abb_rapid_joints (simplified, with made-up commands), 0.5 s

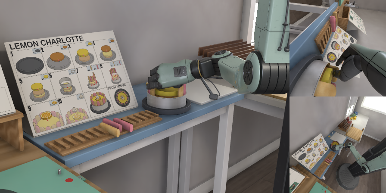R joints 100 -6 92 72 -66 -152, 204 -481 92, 26 -84 -48, 96 24 12, 8, tips 19 37 148, 21 76 150, 8 52 82, -13 49 74. Torso joints 777. Base. Camera 590 749 486, -26 -91 -32, -96 27 2
MoveAbsJ [99.6,-6.1,92.3,72.0,-66.0,-152.4], v10, fine, tool0;
g_MoveTo 7.8;
Set_thumb [19.3,36.9,148.3];
Set_index [20.7,75.8,150.2];
Set_middle [8.4,51.7,82.3];
Set_ring [-13.4,49.2,74.5];
Set_torso [777.5];
Set_base [0.0,0.0,0.0];

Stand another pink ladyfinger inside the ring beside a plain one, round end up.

MoveAbsJ [99.7,-6.5,96.2,70.6,-67.2,-148.9], v50, fine, tool0;
g_MoveTo 9.3;
Set_thumb [19.3,35.9,149.0];
Set_index [20.5,76.3,150.2];
Set_middle [8.4,51.7,87.8];
Set_ring [-13.3,48.2,79.5];
Set_base [0.2,0.0,0.0];
